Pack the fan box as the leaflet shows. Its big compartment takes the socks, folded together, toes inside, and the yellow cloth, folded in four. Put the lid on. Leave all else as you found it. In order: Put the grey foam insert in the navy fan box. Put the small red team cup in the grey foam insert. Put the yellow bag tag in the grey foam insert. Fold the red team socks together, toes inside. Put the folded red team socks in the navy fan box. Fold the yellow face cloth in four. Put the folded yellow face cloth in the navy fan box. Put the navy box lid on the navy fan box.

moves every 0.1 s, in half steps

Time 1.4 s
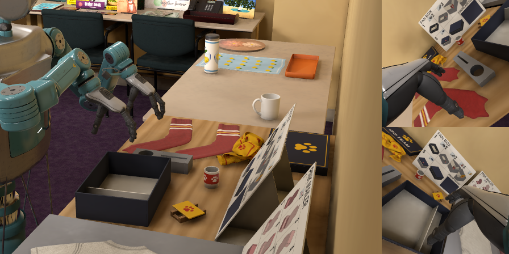C523 R451664631500600500596500471096t515488623i521606624m504606625e404623569 L465682720500600500404500530096t515512623i521394624m504394625e414685770

Lm500501500
R499502493500498500500 L501502498500504500500t500494501i500506501m500506500
R498506480500496500500 L502502494500512500500t500489501i500511501m500512500e498492514
R494514456500490500500 L503506488500526500500t500489501i500512501m500512500e499478534
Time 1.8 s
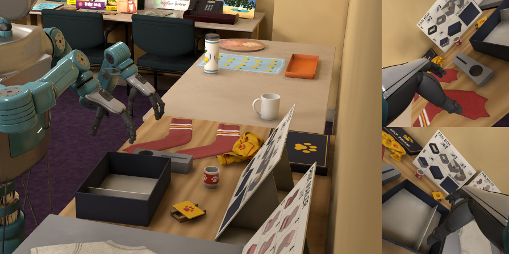C523 R451665628500600500596500473096t515488623i521606624m504606625e403623567 L466683719500600500406500535085t515504624i521404626m504403625e414685771

R492522432500486500500 L504510484500540500500t500488500i500512500m500512500e500464552
R490528416500482500500 L506512481500548500500t500488500i500511500m500512500e502464546
R488530408500480500500 L507512477500552500500t500488500i500511500m500512500
R490528405500478500500 L507512477498556499500t500488500i500511500m500512500
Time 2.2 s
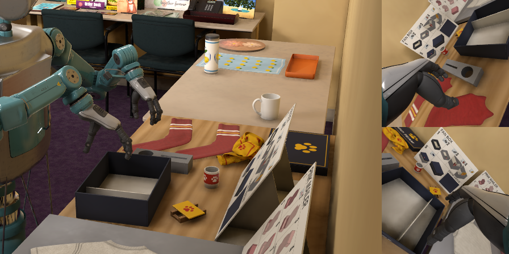C523 R449671611500600500599500486096t515488623i521606624m504606625e387627554 L467685715500600501425499566057t515489624i521418626m504418625e415678779

R490528405500478500500 L507512477498556499500t500489500i500511500m500512500
R489528407500480500500 L507514477500554500500t500490500i500512500m500512500
R489528411500482500500 L507514477500554500500t500491500i500506500m500505500
R491524427500484500500 L507514477500556500500t500497500i500505500m500505500
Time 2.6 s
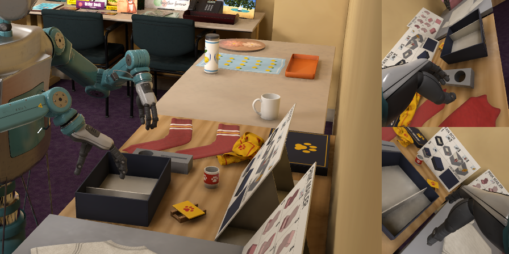C523 R446677591500600500600500500096t515488623i521606624m504606625e367630546 L468688710500600500456500590033t515477625i521430626m504429625e419676779

R495516450500488500500 L507512477498556499500t500497500
R498508473 L507514477498556499500i500503499m500501499
R500502489500498500500 L507514477500556500500t500492498i500506498m500503499e535500467
L507514477500554500500t500498500i500501500m500501500
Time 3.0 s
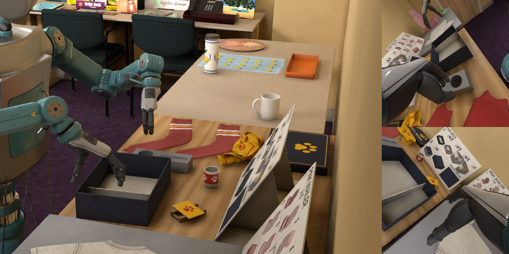C523 R446678586500600500600500504096t515488623i521606624m504606625e361630544 L470691705500600500495500600024t515473624i521435624m504433625e425675774

R500500500 L507512479500552500500i500498501m500500501
L505510483500542500500
L503506488500530500500
L500504494500516500500
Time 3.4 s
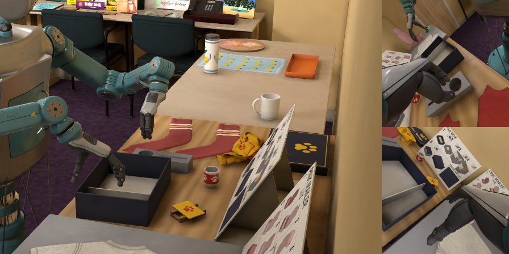C523 R446678586500600500600500504096t515488623i521606624m504606625e361631544 L471693702500600500523500597027t515474625i521432626m504432626e432674768

hold
L500500500
L500500500500500500500
hold
L500500500
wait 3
L500512500
